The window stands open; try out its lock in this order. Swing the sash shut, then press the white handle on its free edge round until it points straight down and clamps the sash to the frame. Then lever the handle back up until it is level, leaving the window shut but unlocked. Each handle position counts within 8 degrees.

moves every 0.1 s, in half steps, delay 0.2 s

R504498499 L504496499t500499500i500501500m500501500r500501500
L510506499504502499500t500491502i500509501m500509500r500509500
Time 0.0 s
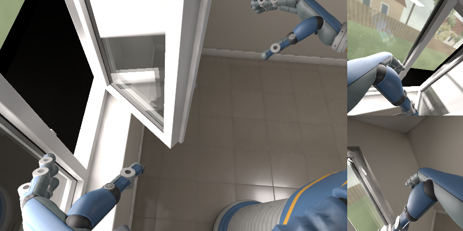C562 R578648414413549502487472595154t526483696i537667699m507668700r478668694e740593411 L463628289513558580599489492153t526517696i537333699m507332700r478331694e582561266

L517524498507506496500t500489502i500512501m500512500r500512500
L530552497516512491500t500484501i500514501m500512500r500512500e449514492
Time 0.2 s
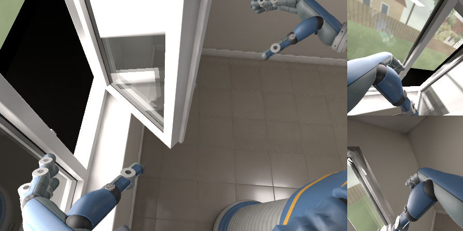C562 R578648414413549502487473595154t526483696i537667699m507668700r478668694e740593411 L463628289513558580599489492153t526516697i537334699m507333700r478332694e582561266

R504496499 L540578493522518485500t500488500i500512500m500512500r500512500e425524490
L554606494529522481500t500490499i500512500m500512500r500512500e402528470
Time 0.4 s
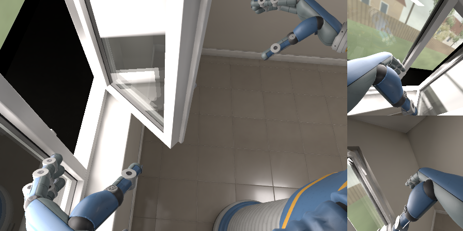C562 R578648414413549502487473595154t526483696i537667699m507668700r478668694e740593411 L464630289515557581599488490139t527508698i537344700m507342700r478341694e582561265

L565626494535528476500t500489500i500511500m500512500r500512500e384532438
L579638501542530475500t500488500i500512500m500512500r500512500
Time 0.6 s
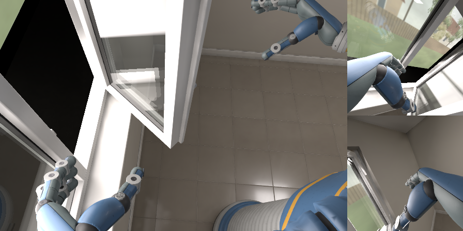C562 R578648414413549502487473595154t526483696i537667699m507668700r478668694e740593411 L468636289522551583598485484123t527499698i537352700m507349699r478348694e577562264

L592640505546530474500t500488500i500512500m500512500r500512500
L597632511546524477500t500490500i500511500m500512500r500512500e369558398
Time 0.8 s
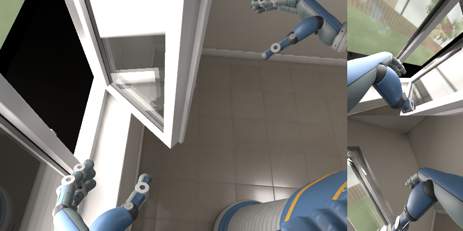C562 R578648414413549502487473595154t526483696i537667699m507668700r478668694e740593411 L473646289531541586595481475109t527493698i537359700m507357700r478356694e569563260

L598618518543518476500t500490500i500512500m500512500r500512500e380566404
L599606526541514479500t500490500i500512500m500512500r500512500e388574416
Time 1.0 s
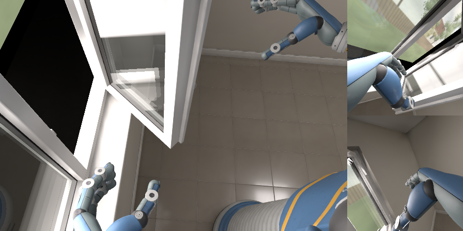C562 R578648414413549502487473595154t526483696i537667699m507668700r478668694e740593411 L481657290541526588591478464094t527485698i537367700m507364700r478364694e559567251

L608606534541512479500t500491500i500512500m500512500r500512500
L619612541542508478500t500491500i500512500m500512500r500512500
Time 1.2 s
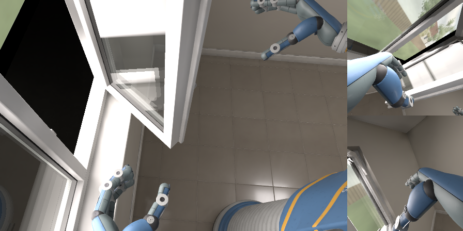C562 R578648414413549502487473595154t526483696i537667699m507668700r478668694e740593411 L488667291546511588588478457081t527480698i537374700m507372700r478371694e548572242

L624616546545504475500t500491500i500513500m500512500r500512500
L627616549542500472500t500491500i500513500m500512500r500512500
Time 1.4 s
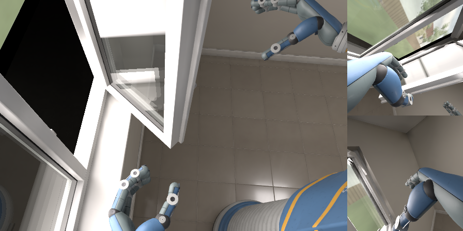C562 R578648414413549502487473595154t526483696i537667699m507668700r478668694e740594411 L497674294550498587585479451068t527474698i537381700m507379700r478379694e539578235

L618602549535496473500t500490500i500513500m500512500r500512500
L610588546527494476500t500490500i500507500m500512500r500512500
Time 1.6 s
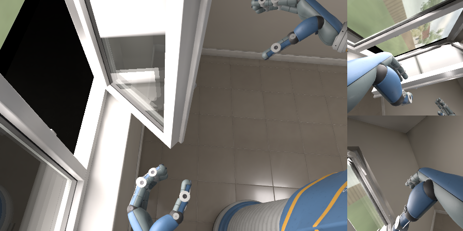C562 R578648414413549502487473595154t526483696i537667699m507668700r478668694e740594411 L507683299550482585583480447054t527469698i537390700m507387700r478386694e528589229

L599574545521494478500t500489500i500506500m500505500r500505500
L589564543514494479500t500489500i500504500m500505500r500505500
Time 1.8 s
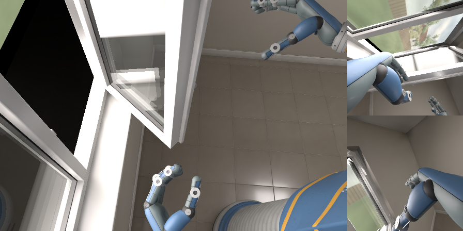C562 R578648414413549502487473595154t526483696i537667699m507668700r478668694e740593411 L516691303546468583582480446041t527463698i537397700m507394700r478394694e517604224

L580556543509496481500t500499500i500502500m500501500r500503500e460628485
L572550543508496482500t500492498i500507498m500506499e469622466
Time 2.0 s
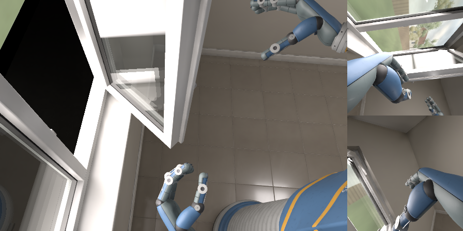C562 R578648414413549502487473595154t526483696i537667699m507668700r478668694e740593411 L524697306542459581582479447031t527457698i537400700m507399700r478398694e511618221

L569548543506496483500t499495500i500501500m500502500e476624459
L563546542505498482500t500491498i500505499m500502499e482618484
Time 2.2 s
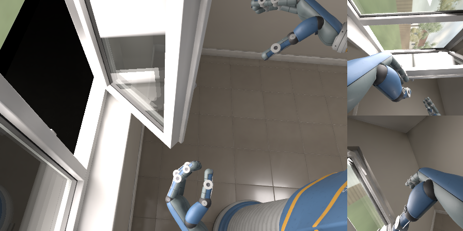C562 R578648414413549502487473595154t526483696i537667699m507668700r478668694e740593411 L530701310538453580582476447027t527454698i537402700m507400700r478401694e506630219

L562544544502498482500t500502501i500497501m500499501e486604526
L563542548502500479500t500500501m500499500e486588562
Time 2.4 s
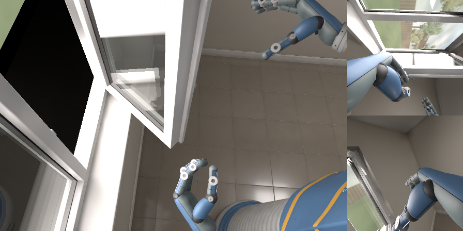C562 R578648414413549502487473595154t526483696i537667699m507668700r478668694e740593411 L534705314534448578581474448019t526449698i537405699m507403699r478401694e504642215

Re491504505 L567540555502498479500e491590587
L571542565505500476500t500499500
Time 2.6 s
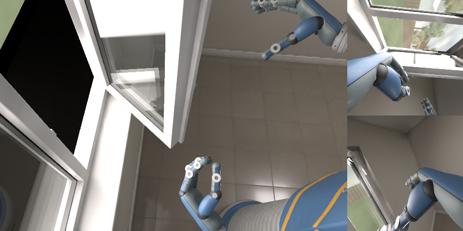C562 R578648414413549502487473595154t526483696i537667699m507668700r478668694e740593411 L537707316531445578580472448017t527447697i537405699m507403699r478401694e503652215

L575544575507500472500
L577546584510500466500
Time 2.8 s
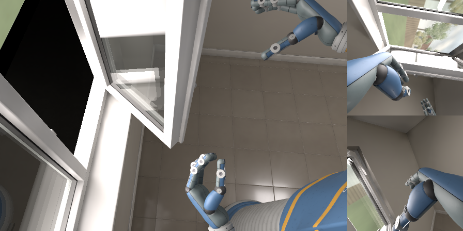C562 R578648414413549502487473595154t526483696i537667699m507668700r478668694e740593411 L543711321525441577579466448020t527449698i537403700m507402699r478401694e502660222

L578544600512500459500
L577542614515502451500e543620629
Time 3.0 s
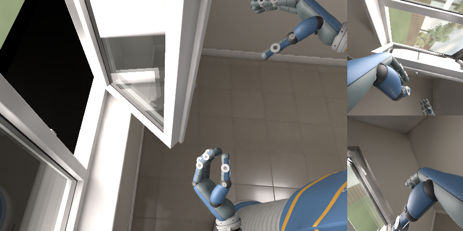C562 R578648414413549502487473595154t526483696i537667699m507668700r478668694e740593411 L549715328520437575576462447020t527448698i537402700m507402699r478401694e502670231

L570534623519502447500e548628594
L557524624521502446500e553630557
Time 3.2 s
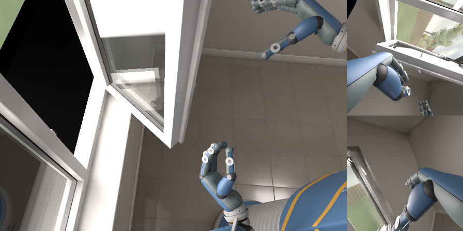C562 R578648414413549502487473595154t526483696i537667699m507668700r478668694e740593411 L553718333514433573573458446020t527448698i537402700m507402699r478401694e504680242

L539514616522502447500e550610546
L524506609522502447500
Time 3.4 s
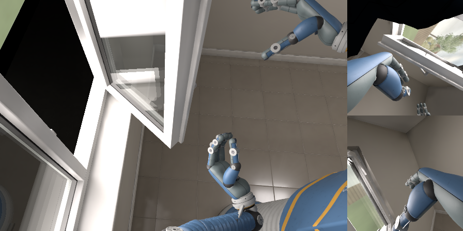C562 R578648414413549502487473595154t526483696i537667699m507668700r478668694e740593411 L559721346501425566564450442020t527448698i537402700m507402699r478401694e508691252

L510500600523502449500
L502494593523502449500
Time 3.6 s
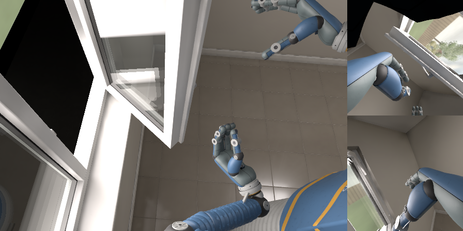C562 R578648414413549502487473595154t526483696i537667699m507668700r478668694e740593411 L561722353492422562559446439020t527448698i537402700m507402699r478401694e513703256

L492488586526500449500
L482484579528500450500
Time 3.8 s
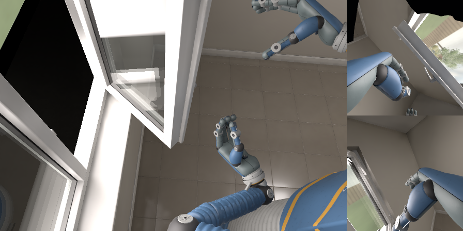C562 R579648414413549502487473595154t526483696i537667699m507668700r478668694e740593411 L561722363477418553549443434020t527448698i537402700m507402699r478401694e518709262

L476482571529498452500
L470480565530498450500
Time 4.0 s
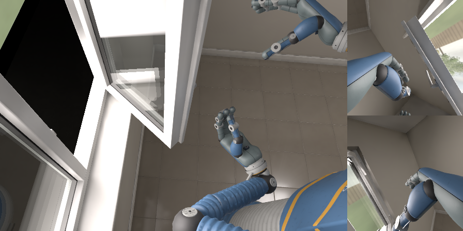C562 R578648415413549502487473595154t526483696i537667699m507668700r478668694e740593411 L560721370465418546541443429020t527448698i537402700m507402699r478401694e522713268

L468478559532498452500
L465478554532496452500
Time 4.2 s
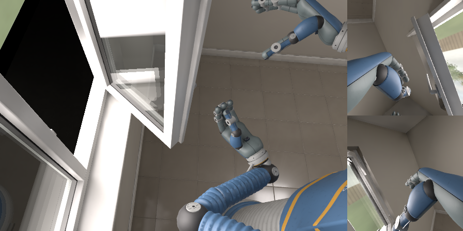C562 R578648415413549502487473595154t526483696i537667699m507668700r478668694e740593411 L557720376454420538534445424020t527448698i537402700m507402699r478401694e526716272

L463478548533496453500
L460478542533494453500
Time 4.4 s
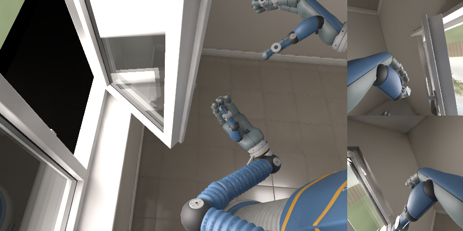C562 R579648415413549502487473595154t526483696i537667699m507668700r478668694e740593411 L554719381442424529528448419020t527448698i537402700m507402699r478401694e529718276

L456478538536494453500e532526517
L456478535536494453500e539542507
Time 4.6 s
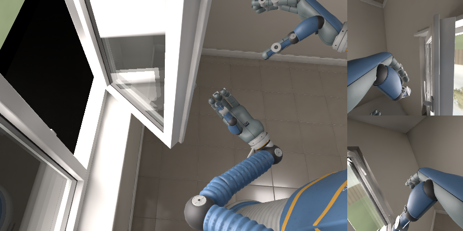C562 R579648415413549502487473595154t526483696i537667699m507668700r478668694e740593411 L550718384432430520523453415020t527448698i537402700m507402699r478401694e532720279

L458478531537494455500e545554499
L458480528537494455500e551558499
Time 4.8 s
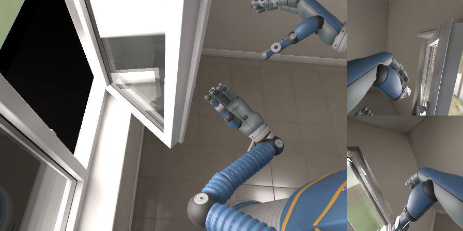C562 R579648415413549502487473595154t526483696i537667699m507668700r478668694e740593411 L546717387422438511520459411020t527448698i537402700m507402699r478401694e535721281

L458480522537492458500e554556502
L458482519539492459500e558554504
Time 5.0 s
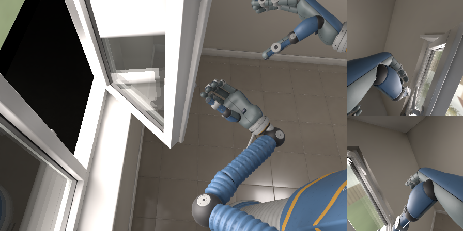C562 R578648415413549502487473595154t526483696i537667699m507668700r478668694e740593411 L542716390415448503517467407020t527448698i537402700m507402699r478401694e539726282

L463484515534492463500e549538509
L468486513531494469500e536524513
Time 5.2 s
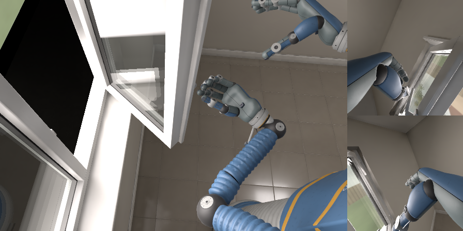C562 R579648415413549502487473595154t526483696i537667699m507668700r478668694e740593411 L539715392409460495517474405020t527448698i537402700m507402699r478401694e543731282

L476486509524496476500e526514511
L481490503519498482500e522514507
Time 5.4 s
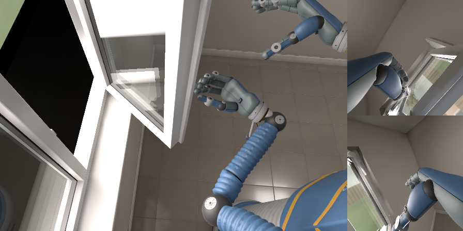C562 R579648415413549502487473595154t526483696i537667699m507668700r478668694e740593411 L535715393405471488518482403020t527448698i537402700m507402699r478401694e548735283

L489492500e515510502
hold
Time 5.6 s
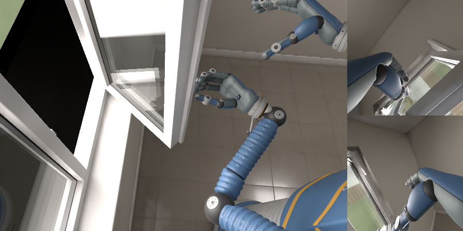C562 R579648415413549502487473595154t526483696i537667699m507668700r478668694e740593411 L533715394403479484518488402020t527448698i537402700m507402699r478401694e551736284

hold
hold
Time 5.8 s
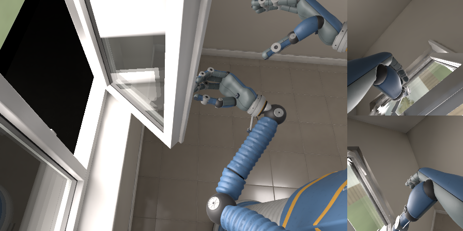C562 R578648415413549502487473595154t526483696i537667699m507668700r478668694e740593411 L532715394403483483519490402020t527448698i537402700m507402699r478401694e553738284

hold
hold
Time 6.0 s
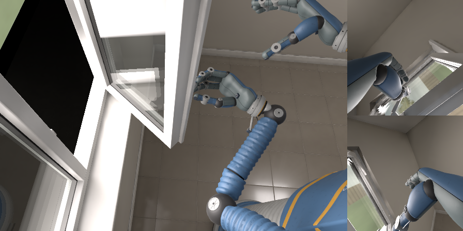C562 R578648414413549502487473595154t526483696i537667699m507668700r478668694e740593411 L532715394403482484518491402020t527448698i537402700m507402699r478401694e553738284

L500494494
hold
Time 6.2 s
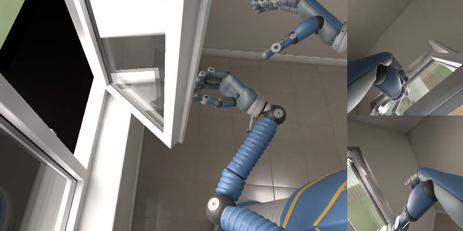C562 R578648415413549502487473595154t526483696i537667699m507668700r478668694e740593411 L532715394403482484518491402020t527448698i537402700m507402699r478401694e553738284

hold
L500494494
hold
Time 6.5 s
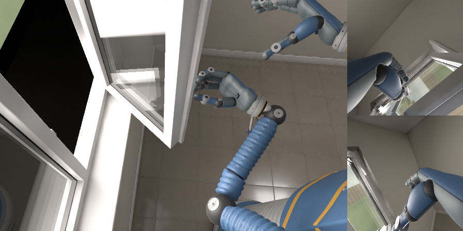C562 R578648415413549502487473595154t526483696i537667699m507668700r478668694e740593411 L532714394403482484518491402020t527448698i537402700m507402699r478401694e553738284

hold
hold
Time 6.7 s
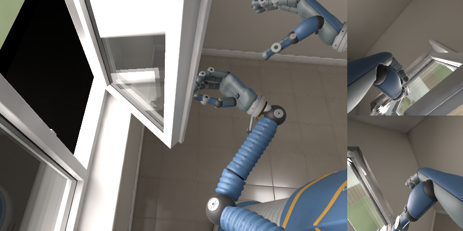C562 R579648415413549502487473595154t526483696i537667699m507668700r478668694e740593411 L532714394403482484518491402020t527448698i537402700m507402699r478401694e553738284

L491498487
L480500478
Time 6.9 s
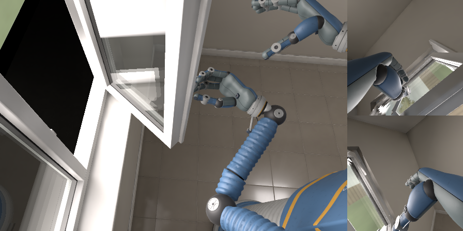C562 R579648415413549502487473595154t526483696i537667699m507668700r478668694e740593411 L532714394403482484518491402020t527448698i537402700m507402699r478401694e553738284

L466504463
L454506453
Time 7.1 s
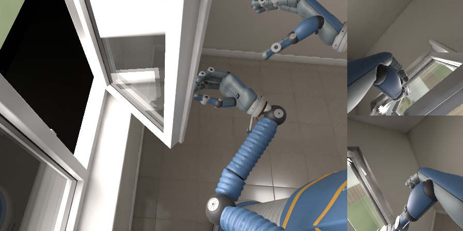C562 R579648415413549502487473595154t526483696i537667699m507668700r478668694e740593411 L532714394403482484518491402020t527448698i537402700m507402699r478401694e552738284

L444506442
L440502438499498499500
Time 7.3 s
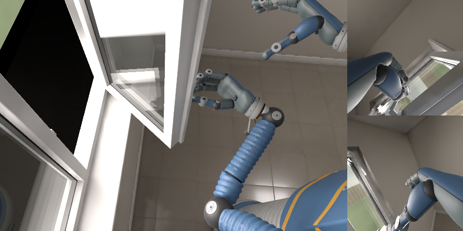C562 R579648415413549502487473595154t526483696i537667699m507668700r478668694e740593411 L529715391403482484518491402020t527448698i537402700m507402699r478401694e550738281

L436496434494498497500
L431492428489496494500
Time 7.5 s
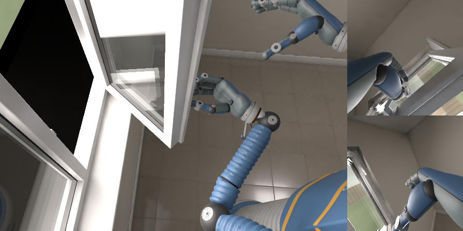C562 R578648414413549502487473595154t526483696i537667699m507668700r478668694e740593411 L524716386403482485517490402020t527448698i537402700m507402699r478401694e547738276

L414490418485494492500
L401490409481492491500t500504501e447482424
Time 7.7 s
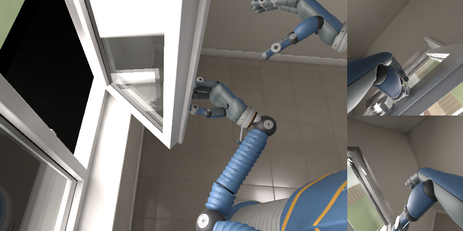C562 R578648414413549502487473595154t526483696i537667699m507668700r478668694e740593411 L520716381403483485517489402017t526445697i537402700m507402699r478401694e543738271

L391488405479492489500t500504501
L387488403478492488500t499505502
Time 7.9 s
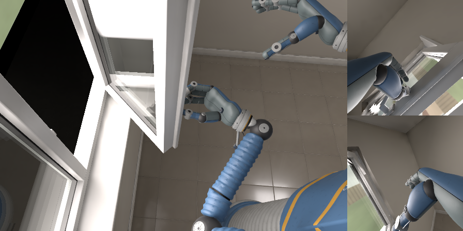C562 R579648415413548502487473595154t526483696i537667699m507668700r478668694e740593411 L513715375402485485517483403017t527445697i537402700m507402699r478401694e539737265

L384486406478492488500
L384486409479492489500t500505501
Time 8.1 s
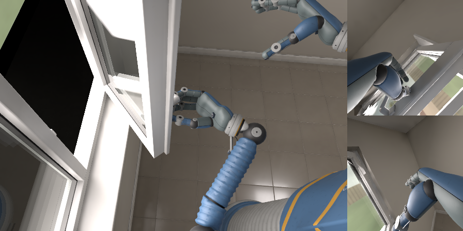C562 R578648414413549502487473595154t526483696i537667699m507668700r478668694e740593411 L504715367402487484518476405018t527446697i537402700m507402699r478401694e534735257

L384486411479492489500
L385488413479492489500t500502500
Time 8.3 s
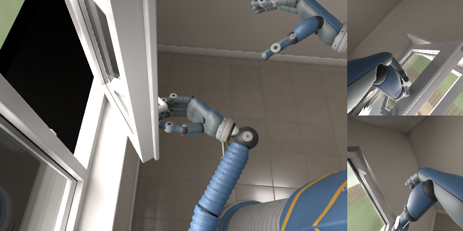C562 R578648414413549502487473595154t526483696i537667699m507668700r478668694e740593411 L494714360402489484519469407021t526449699i537402700m507402699r478401694e529732250

L382486416479492489500t500501500
L379486418481492488500
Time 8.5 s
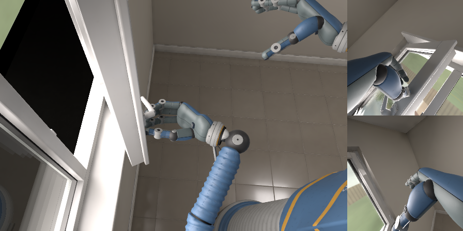C562 R578648414413549502487473595154t526483696i537667699m507668700r478668694e740593411 L485713353402491483519463409022t526450698i537402700m507402699r478401694e524728242

L376486424481492488500t501500500e453426437
L374486431479492486500e453416446
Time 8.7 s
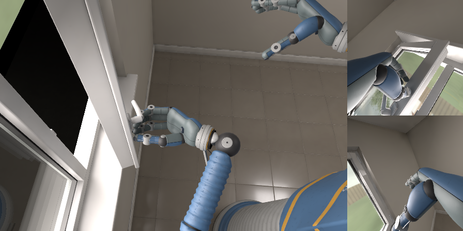C562 R578648414413549502487473595154t526483696i537667699m507668700r478668694e740593411 L475713346402493481520457412022t526450698i537402700m507402699r478401694e520724235

L375484441478494488500t500499500e451402453
L378486449481494488500t500498500e462414467
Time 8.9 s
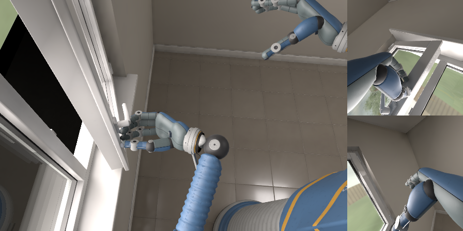C562 R578648414413549502487473595154t526483696i537667699m507668700r478668694e740593411 L467712341402495480520452414022t526450698i537402700m507402699r478401694e517718229

L390486460482496489500
L406490469486496491500
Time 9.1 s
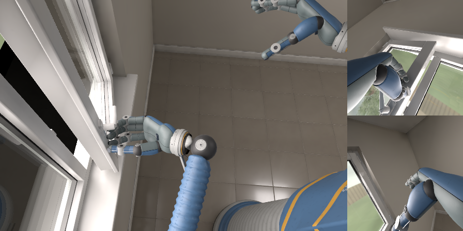C562 R578648414413549502487473595154t526483696i537667699m507668700r478668694e740593411 L457712336402497478520446418022t527450698i537402700m507402699r478401694e513711225

L423490478488498492500e484460501
L438488492490498493500e484458509
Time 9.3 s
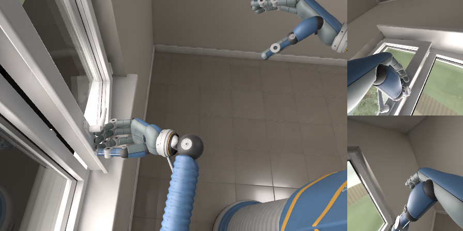C562 R578648414413549502487473595154t526483696i537667699m507668700r478668694e740593411 L444711331403499476520440422020t527448698i537402700m507402699r478401694e510704222

L468484524493500495500e487468539
L497478559497502497500
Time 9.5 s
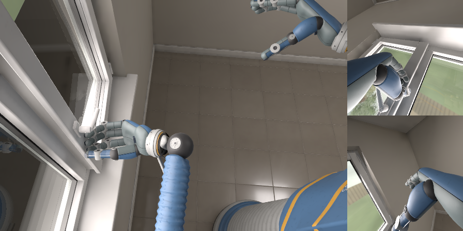C562 R578648414413549502487473595154t526483696i537667699m507668700r478668694e740593411 L437711329403500475519437425020t527448698i537402700m507402699r478401694e509701221

L515466579
L519454580503504500500
